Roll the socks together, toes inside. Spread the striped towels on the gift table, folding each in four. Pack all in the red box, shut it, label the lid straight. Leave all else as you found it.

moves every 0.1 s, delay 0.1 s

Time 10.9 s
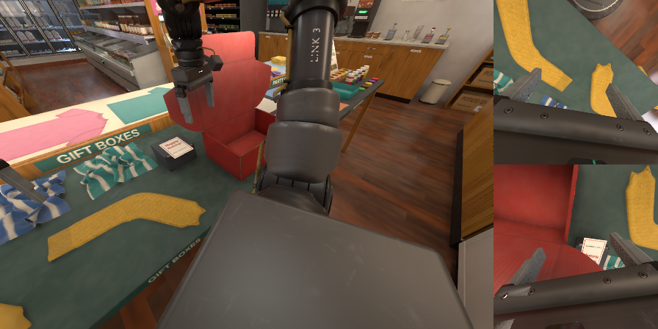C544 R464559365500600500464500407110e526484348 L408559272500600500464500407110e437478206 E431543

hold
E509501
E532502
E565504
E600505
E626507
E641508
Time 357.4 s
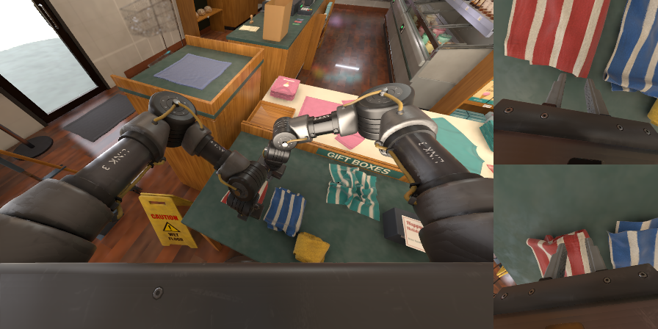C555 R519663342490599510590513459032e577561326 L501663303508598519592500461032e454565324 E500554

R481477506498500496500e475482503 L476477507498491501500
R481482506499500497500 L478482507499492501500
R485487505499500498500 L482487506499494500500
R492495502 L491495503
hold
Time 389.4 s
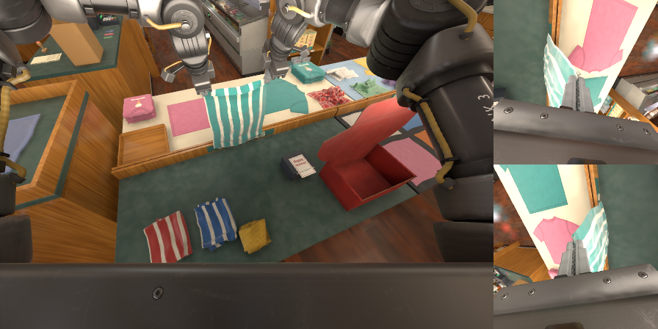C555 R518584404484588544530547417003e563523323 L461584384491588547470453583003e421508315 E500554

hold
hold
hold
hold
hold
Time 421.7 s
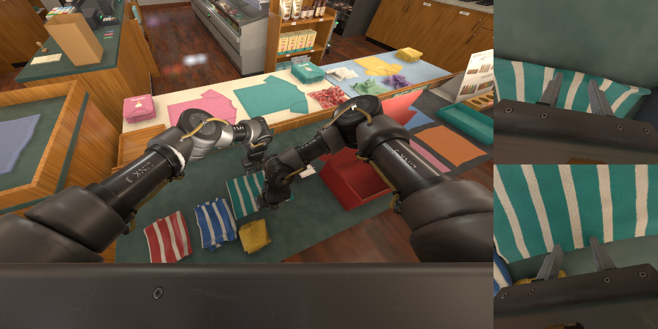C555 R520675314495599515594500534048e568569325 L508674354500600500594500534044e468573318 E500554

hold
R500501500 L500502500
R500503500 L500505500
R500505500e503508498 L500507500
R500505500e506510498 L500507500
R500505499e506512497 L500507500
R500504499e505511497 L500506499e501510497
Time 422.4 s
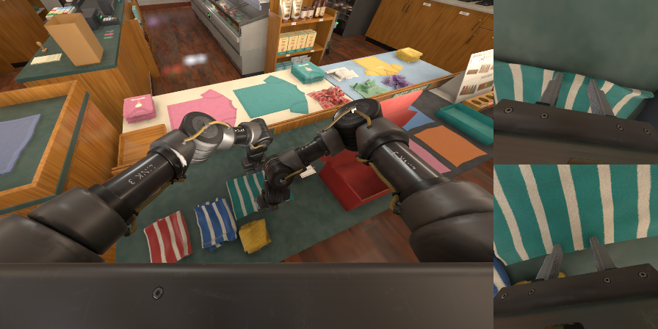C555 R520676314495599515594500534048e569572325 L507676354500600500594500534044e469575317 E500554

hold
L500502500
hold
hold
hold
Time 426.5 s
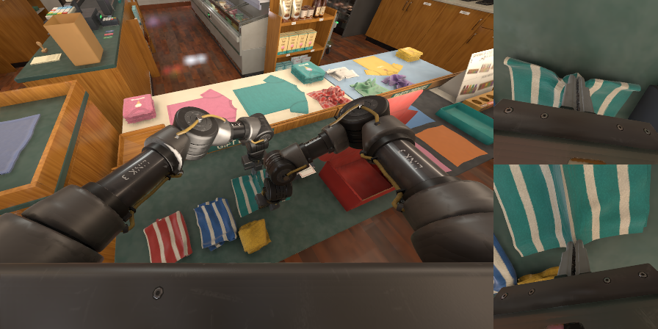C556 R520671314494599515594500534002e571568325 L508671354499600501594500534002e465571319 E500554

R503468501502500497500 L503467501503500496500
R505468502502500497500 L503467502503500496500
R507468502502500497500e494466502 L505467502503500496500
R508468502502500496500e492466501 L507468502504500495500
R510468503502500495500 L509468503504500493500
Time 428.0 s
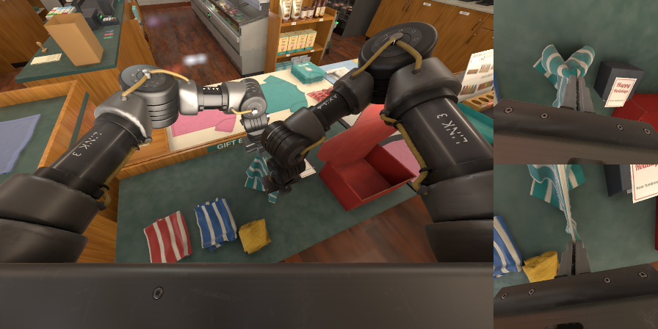C555 R527639316507597521593486534002e565537326 L514639356517598513592479533002e448553326 E500554

hold
hold
hold
hold
hold
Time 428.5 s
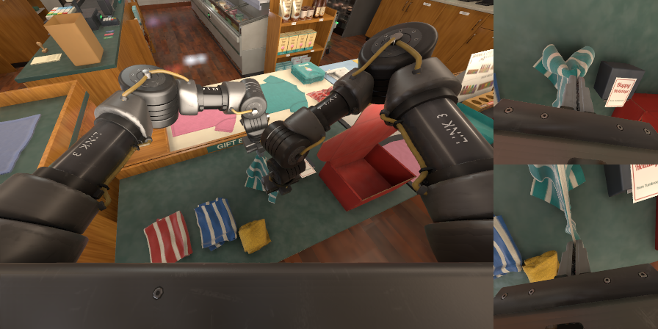C555 R527639316507597521593486534002e565537326 L514639356517598513592480533002e448553326 E500554

hold
hold
hold
hold
hold
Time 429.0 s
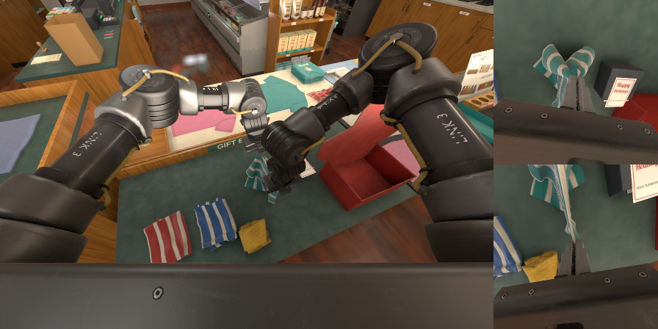C555 R527639316507597521593486534002e565537326 L514639356517598513592480533002e448553326 E500554

hold
hold
R494500505501500502500 L495502505502499502500
R488501511502500503500 L490505511504499504500
R483503519503500505500 L484509517506499507500
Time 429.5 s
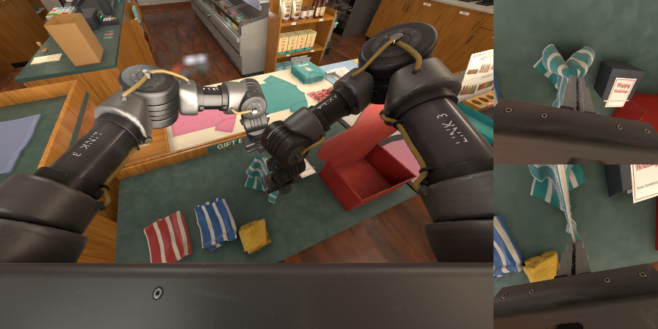C555 R527639316507597521593486534002e565537326 L514639356517598513592480533002e448553326 E500554

R481504524505499506500 L481513521507499508500
R481506526507499506500 L481515523509498507500
R482507527508499506500 L482517524510498505500
R484509526509499506500 L483518523511498504500
R486509526509499506500 L483519522512498504500
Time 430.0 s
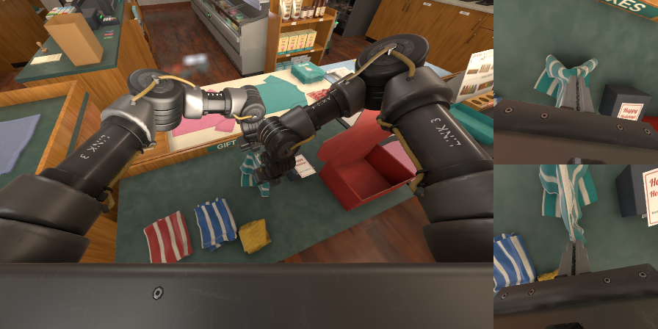C555 R517642328498595530594492534002e566542327 L505646367505596527593486534002e450555325 E500554

R490508520507499504500 L488516518510499503500e502508499
R494506514505500503500 L492512513507499503500
R497504507503500502500 L496506507
hold
hold
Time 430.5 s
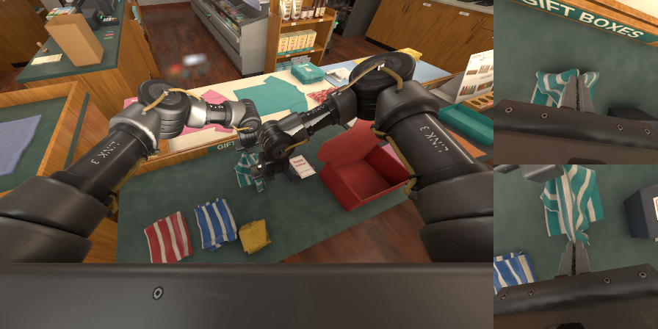C555 R513647337491591539594495533002e567548327 L500654375499592539593486534002e451560325 E500554

hold
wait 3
R500499499
hold
hold
hold
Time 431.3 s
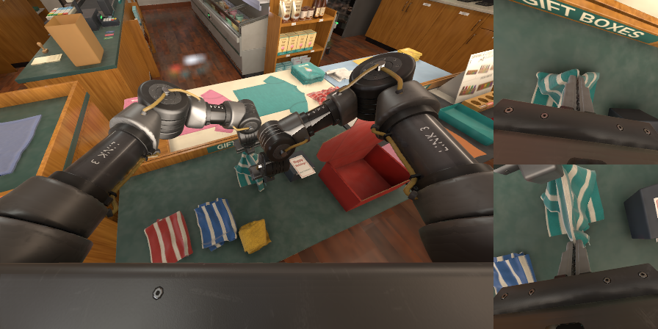C555 R513646337491591540594495534002e567548327 L499654375499592539593486534002e451560325 E500554

hold
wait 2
L499498500500500500533
L498495500
L498493500
L499494499
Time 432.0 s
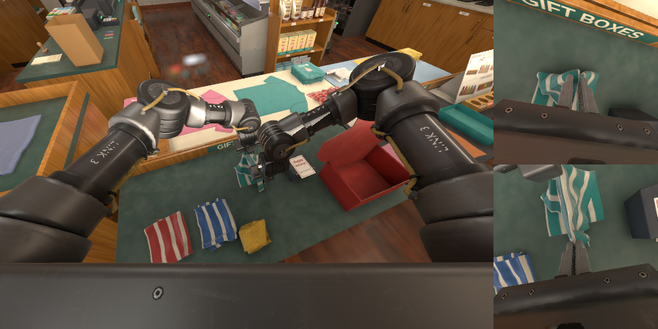C555 R513646337491591540594495534002e567548327 L499653375499592539593486534018e451560325 E500554

L499496499
hold
hold
hold
hold
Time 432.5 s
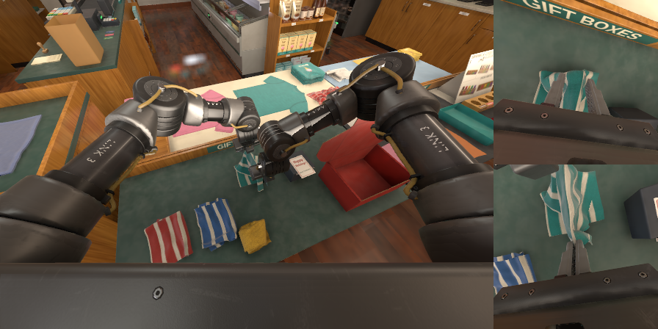C555 R513646337491591540594495534002e567548327 L499651374499592539593486534035e450558325 E500554

hold
L501499500
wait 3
R498493504500500501490 L496490497499500499500
R497486508 L491480493498500499500
R496484512500500501500 L484477489497497498500
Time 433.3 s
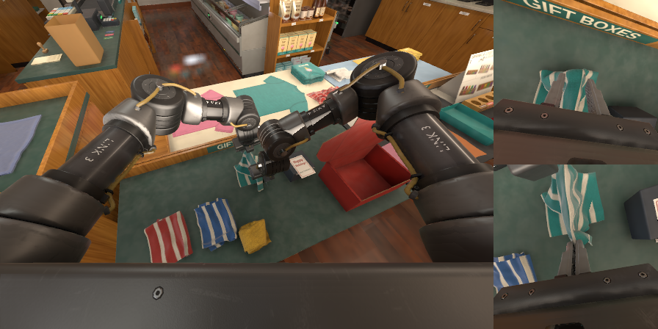C555 R512645338490591540594496534002e567548327 L498649374500592539593486534035e449558325 E500554

R496488513500500501500 L479483484495493498500
R497491512499500502500 L475489480494488498500
R498494511 L473494477494485498500
R500496510 L470497474494483498500
R501497509500500501500e502499499 L469497473494483498500e474493500
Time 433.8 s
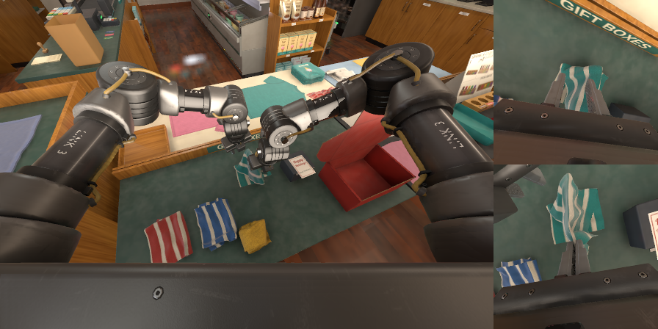C555 R511640344488591539594498534002e570544327 L487642365497595531586486550035e437552327 E500554

R500497509e507499499 L469497471494483498500e475488498
R500498508500500501500 L471498471494483498500e476489498
R499497510500500502500 L475498473493483498500e479490498
R499499510 L478501474493482498500e483492498
R497499513 L483500478494482498500e486492498
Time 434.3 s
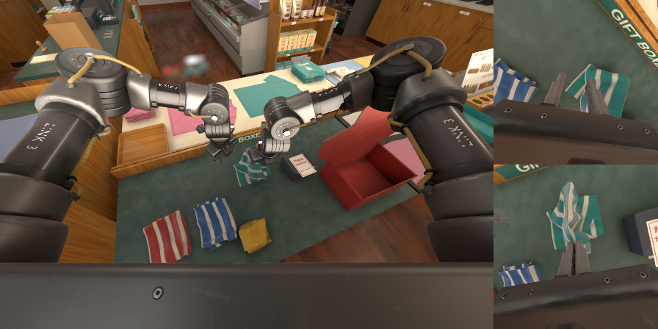C555 R511637348487591539594499534002e573542326 L474639353494597522569488571035e425546327 E500554

R495502515 L487502480495483498500e488497498
R490503522501500501500 L490502482496483498500e494498499
R487505528 L492503483497482498500e495494499
R484507533 L494505484498482498500e497496499
R483511534502500501500 L495508485498483498500e496505500
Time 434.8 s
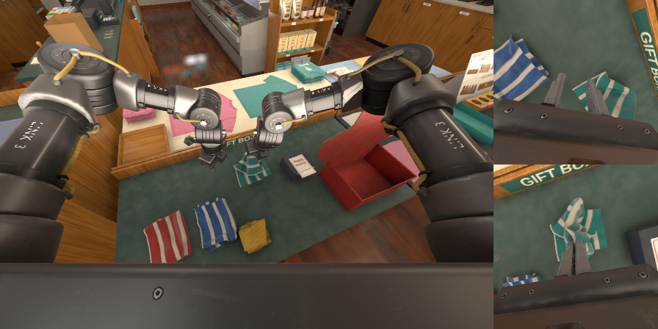C555 R507639359486591539594500534002e571544327 L467641342493599512541492591035e420543326 E500554

R483510535 L495507486498483499500
R484511532 L497507487498483498500
R487512526 L499509487498483498500
R491511522502500501500 L502506490498482497500
R494511517 L504507490498483496500
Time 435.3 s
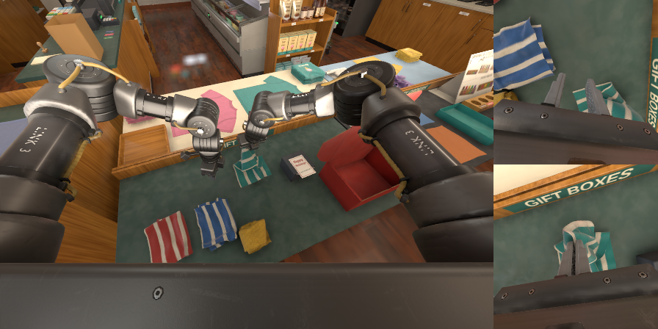C555 R500645375485590540594500534002e561552327 L466646335494600507512494599035e418548325 E500554

R495512514 L505506491498483494500
R495512513501500500500 L505506492499484494500
R496513511 L505506493499483493500
R496513508501500500500 L506507493499484493500
R498514506 L506507494498484494500
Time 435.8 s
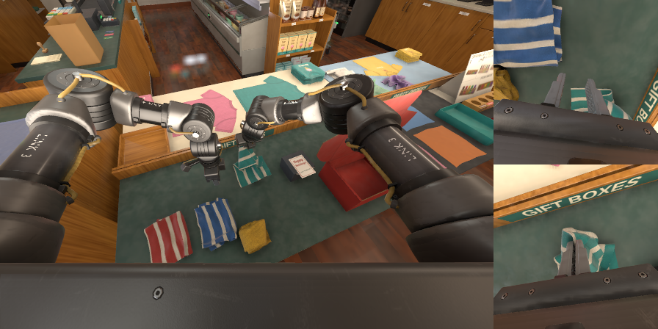C555 R497652382485590542594500534002e555558326 L469649331502600504482497598035e413554325 E500554

R499512504501500501500 L506505496499487495500
R500508502 L505503498499491496500
L503502498500495498500
R500501500
L500500500500500500500
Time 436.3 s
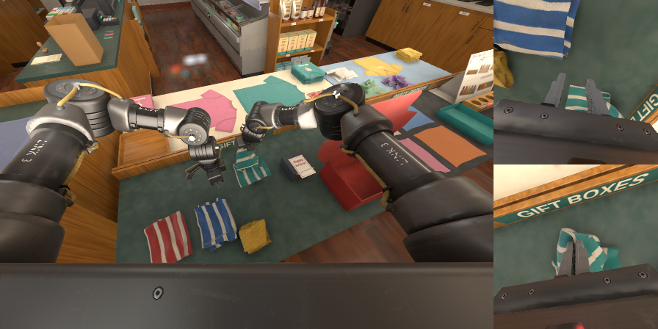C555 R497656383484589543594500534002e553562326 L471651330508600503466500594035e409558324 E500554

hold
hold
hold
R500500500500500500533
R499501501
R499502502
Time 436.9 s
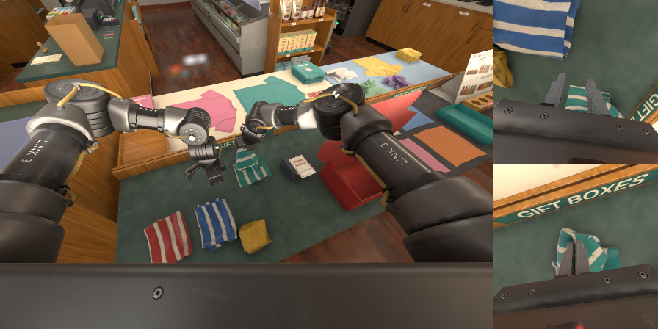C555 R496656383484589543594500534002e553562326 L471651330508600503466500594035e409558324 E500554

R499503502
hold
hold
hold
hold
hold
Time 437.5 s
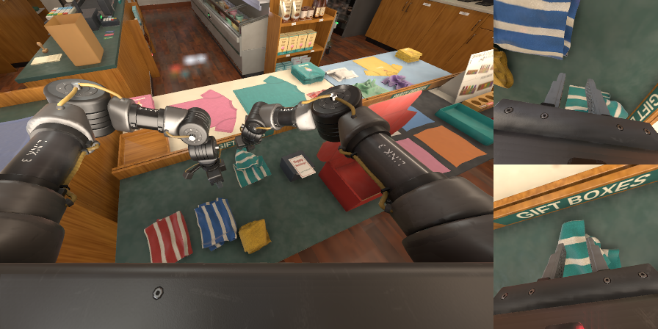C555 R496657384484589543594500534035e552563326 L471651330508600503466500594035e409558324 E500554

hold
R503492496499503499500 L502501501
R505483493497507499500 L505502502
R508474489495512499500 L508504503
R511472486493515498500 L509504504
R511477485492517498500 L510505504
R511485485492517499500 L510506505
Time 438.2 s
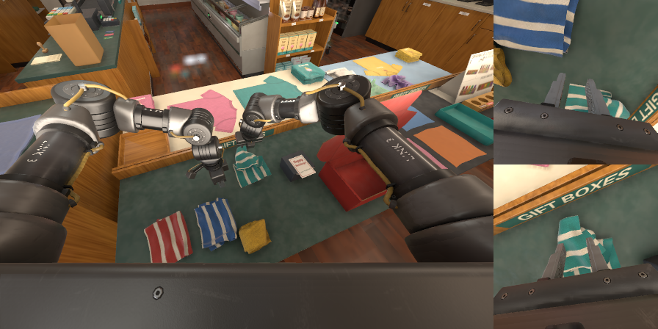C555 R499649380491592539598501520035e553557326 L473652331508600503466500594035e412559324 E500554

R512495486493517500500 L509506504
R513499487494517500500 L509506504
R513502487494518501500 L509506503
R514502487494518501500 L508506503
R515503487495518501500 L508506503
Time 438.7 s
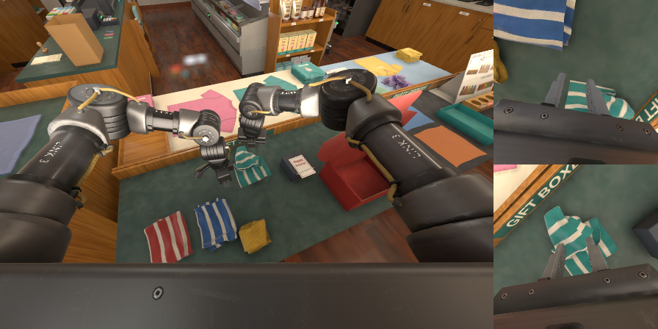C555 R504645374501595530600501494035e553555326 L477655333508600503466500594035e417562325 E500554

R514503488495517501500 L508507503
R514504489495517502500 L508507503
R514504489494517502500 L508506503
R514505489494518501500e503498500 L508506503
R513504490495518501500e502497501 L508507503
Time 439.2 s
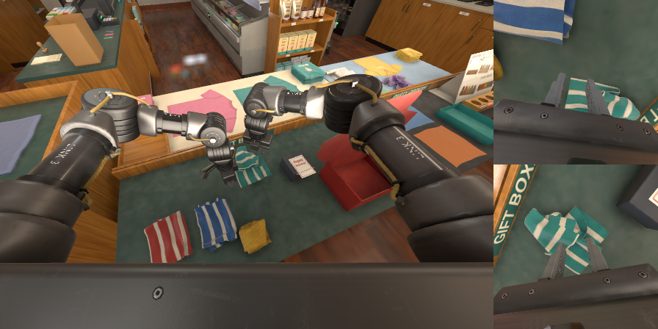C555 R512647367506598520592502461035e557558327 L482658335508600503466500594035e421564325 E500554

R513505491496517501500e506497500 L507507503
R512507490496517502500e509500500 L508507503
R512508491496518503500e510500500 L509505504
R511511491496518503500 L509506504
R510514491497518503500 L508506504500500501500
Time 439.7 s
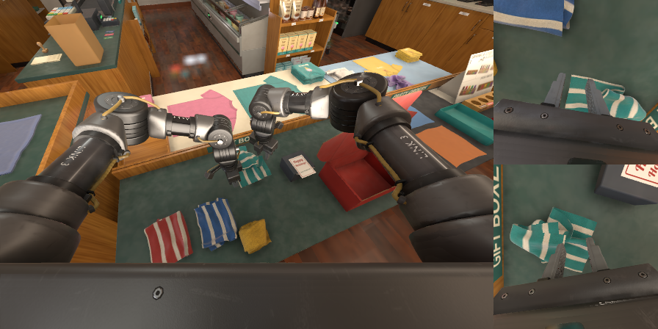C555 R518650363507599510576501435035e560557327 L486662337508600503466500594035e426567325 E500554

R510517492498517503500 L508506503
R510520493498517503500 L508506503
R510522493497517504500 L509506503
R509523493497518504500 L509506504
R509523493498518503500 L509506504
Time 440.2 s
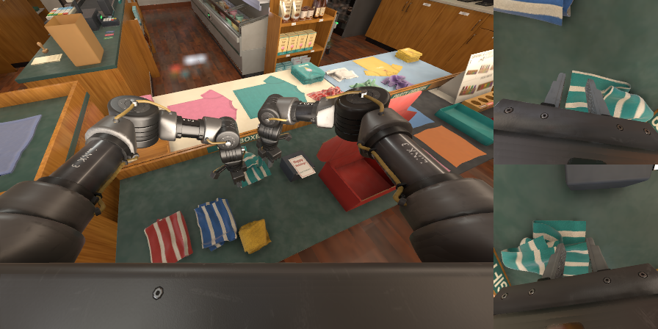C555 R523659359504600503553501415035e566565326 L490665338507600503466500594035e431569325 E500554

R507520495498514502500 L507505504500500501500
R504515496499510502500 L504503503
R502507499 L502501501
hold
R500499500500500500500
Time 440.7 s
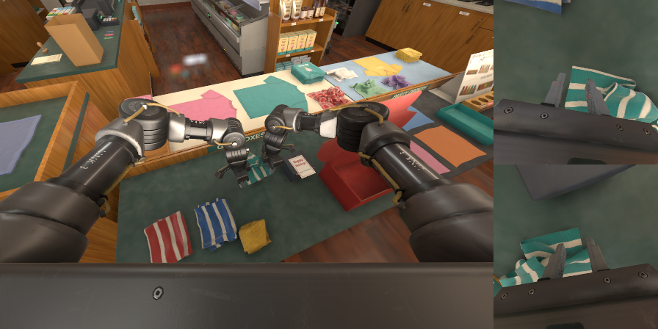C555 R526668356500600500534500406035e570572325 L493667340506600502466500594035e436570325 E500554

hold
hold
R500506501500500500495 L500506501500500500495
R499511503 L500511503
R498515503 L500515503499500501500
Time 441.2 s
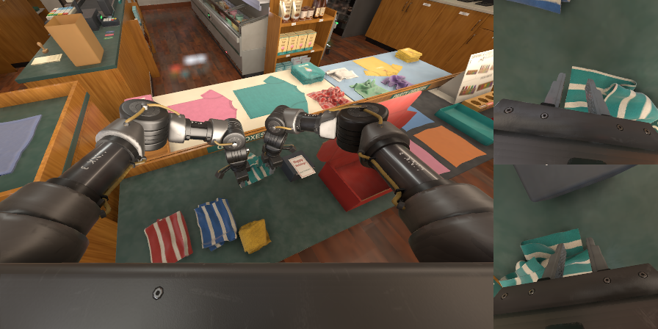C555 R526669357500600500534500406032e570572325 L493669340506600503466500594031e436571325 E500554

R498515504 L500515504
R498515504 L500515504
R499513504 L500513503
R499508502 L500508501
L500503501
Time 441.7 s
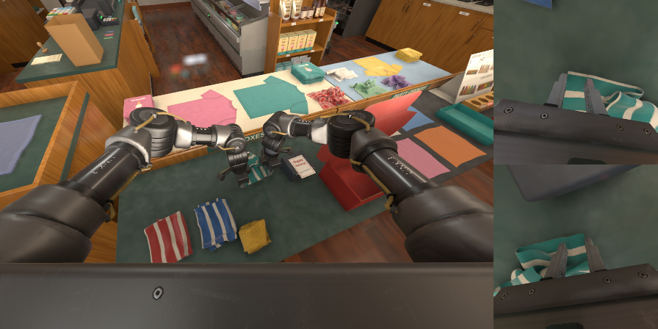C555 R525676359500600500534500406030e566577324 L493676342505600501466500594030e439576324 E500554

R500500500
hold
L500500500500500501500
R500500500 L500500500
hold
R500501500 L500501500
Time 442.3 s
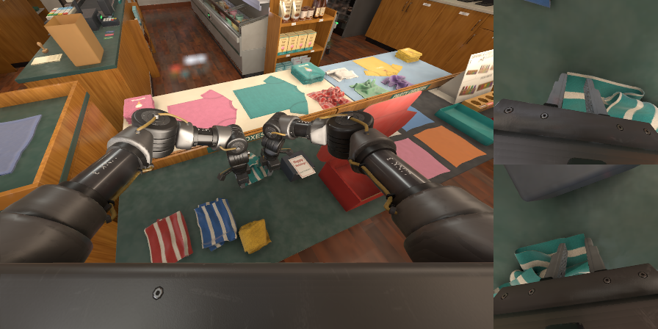C555 R525676359500600500534500406030e565578323 L493676342505600502466500594030e440576324 E500554

R500503500 L500503500
R500505500 L500505500
R500506499 L500506499
R500505500 L500505499
hold
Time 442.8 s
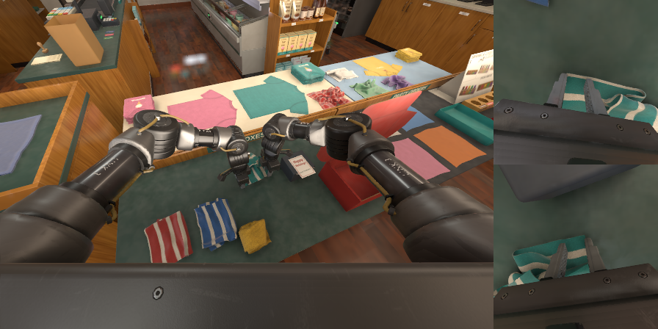C555 R525678359500600500534500406030e565579323 L493677342505600502466500594030e440577323 E500554

hold
hold
R500502500500500500496 L500502500500500500496
hold
hold
R500501500500500500496 L500501500500500499496
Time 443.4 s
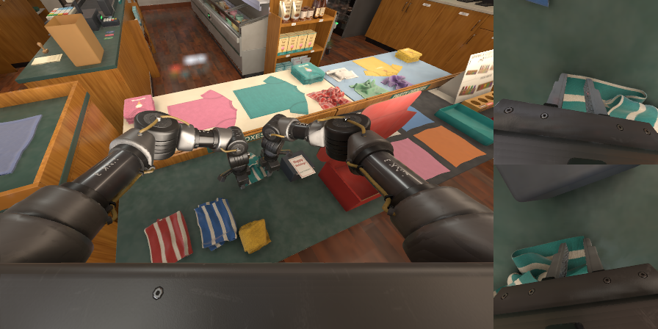C555 R525678359500600500534500406026e564579323 L493678342504600502466500594027e440578323 E500554

hold
R500502500500500500496 L500502500500500500496
hold
R500501500499500500496 L500501500499500500496
hold
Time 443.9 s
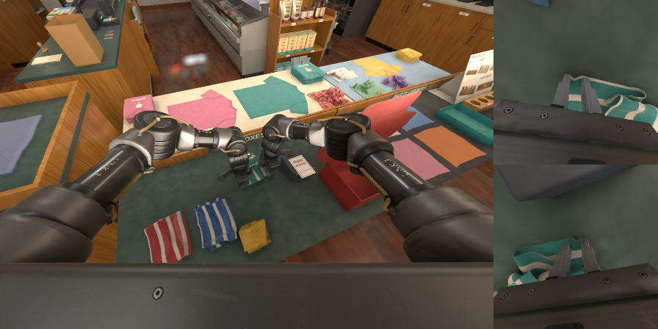C555 R525678359500600501534500406019e564579323 L493678342505600502466499594019e440578323 E500554

R500502501500500500496 L500502500500500500496
hold
R501501499500500500497 L500501499500500500497
hold
R500502500500500500497 L500502500499500500497
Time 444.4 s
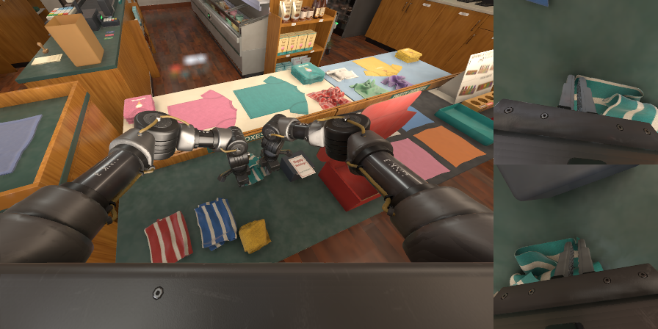C555 R525678359500600500534500406009e564579323 L493678342505600502466499594007e440578323 E500554

hold
R500501500500500500497
hold
hold
hold
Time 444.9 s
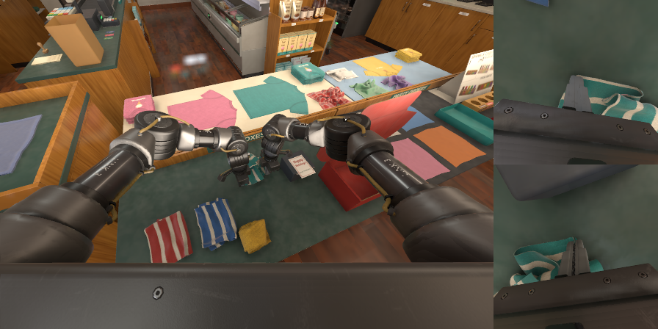C555 R525678359500600500534500406002e564579323 L493678342504600502466500594000e440578323 E500554

hold
R501502500500500500506
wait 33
L500499500
L500497501
L500495502500500501500
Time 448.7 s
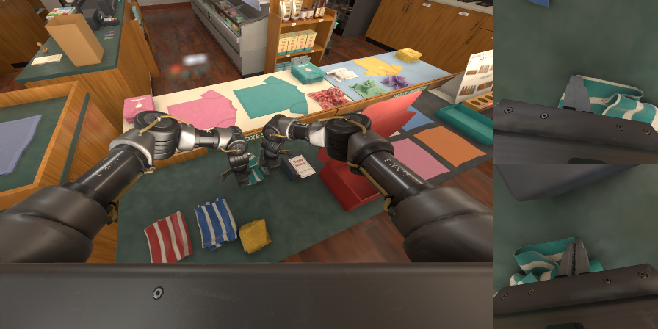C555 R525678359500600500534500406002e565579323 L493678342504600502466500594000e440578323 E500554

L500494501
hold
hold
hold
L500500501
hold
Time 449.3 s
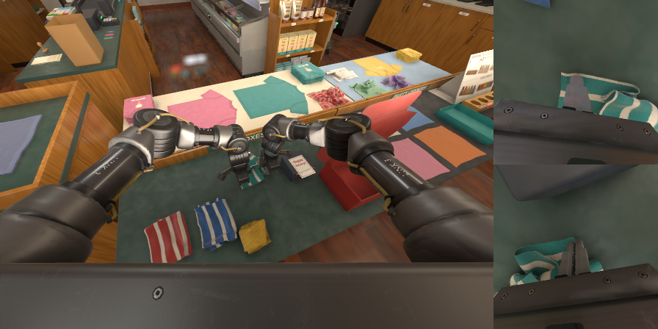C555 R525678359500600500534500406002e565579323 L493676342504600502466500594000e441576324 E500554

L500500502499500501534
L499499505499500502500
L499499507499500502500
L498499508499500502500
L498499507
